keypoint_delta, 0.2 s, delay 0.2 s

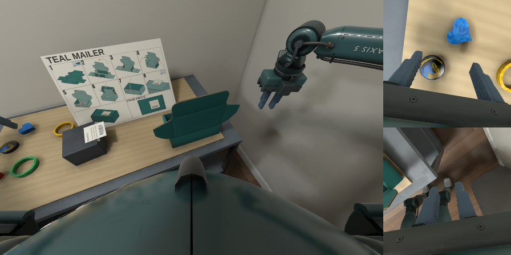R 260 342 369, -1 100 1, 100 1 1, 26. L -709 419 321, -11 95 28, 93 0 38, 76. Base. Head 0 52. Camera 510, 0 79 62, 100 0 0

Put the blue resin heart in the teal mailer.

R500500500501501501501501501 L500500500501500500501500500 B498513478
